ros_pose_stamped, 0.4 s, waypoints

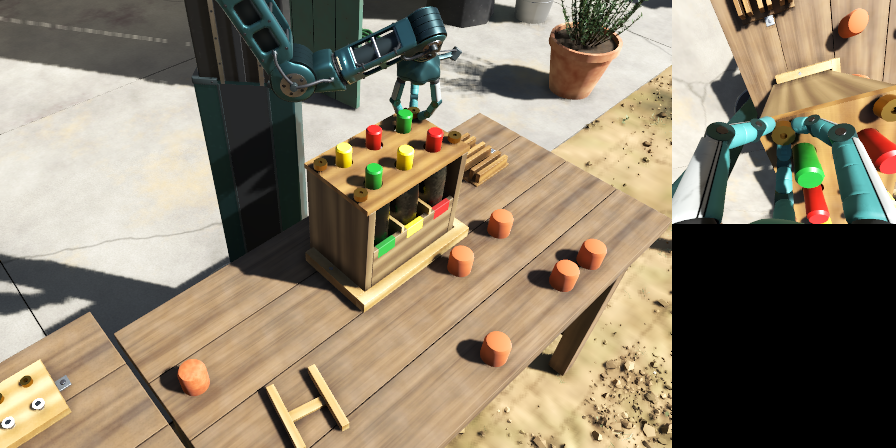R -51 389 289, 0 0 -100, 100 2 0, 23, tips 0 -21 151, 16 9 151, -17 10 151. Base. Camera 1038 324 1037, -69 -7 -72, -10 100 0
pose: {position: {x: -0.0506, y: 0.3889, z: 0.2888}, orientation: {x: -0.698, y: -0.716, z: -0.002, w: 0.001}}
gripper: {position: 0.0226}
thumb: {thumb_x: 0.0000, thumb_y: -0.0207, thumb_z: 0.1510}
index: {index_x: 0.0162, index_y: 0.0094, index_z: 0.1511}
middle: {middle_x: -0.0167, middle_y: 0.0097, middle_z: 0.1514}
base: {forward: 0.0000, left: 0.0000, turn_left: 0.000}

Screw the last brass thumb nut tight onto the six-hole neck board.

pose: {position: {x: -0.0505, y: 0.3882, z: 0.2887}, orientation: {x: -0.897, y: -0.443, z: -0.001, w: -0.002}}
gripper: {position: 0.0077}
thumb: {thumb_x: 0.0000, thumb_y: -0.0147, thumb_z: 0.1490}
index: {index_x: 0.0069, index_y: 0.0042, index_z: 0.1470}
middle: {middle_x: -0.0067, middle_y: 0.0037, middle_z: 0.1464}
base: {forward: -0.0003, left: 0.0000, turn_left: 0.000}
